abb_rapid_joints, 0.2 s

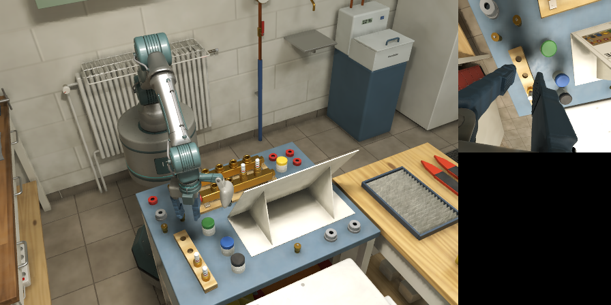R joints 7 40 83 1 60 25, 644 -70 1013, -6 3 -100, 54 84 -1, 35. Torso joints 226. Base. Camera 1512 -313 1973, -72 31 -63, 43 90 -5
MoveAbsJ [6.9,40.3,83.0,1.4,59.8,24.9], vmax, fine, tool0;
g_MoveTo 34.7;
Set_torso [226.1];
Set_base [0.0,0.0,0.0];

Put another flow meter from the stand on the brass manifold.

MoveAbsJ [7.4,47.8,71.2,-0.1,62.5,4.2], vmax, fine, tool0;
Set_base [0.0,-0.1,0.0];
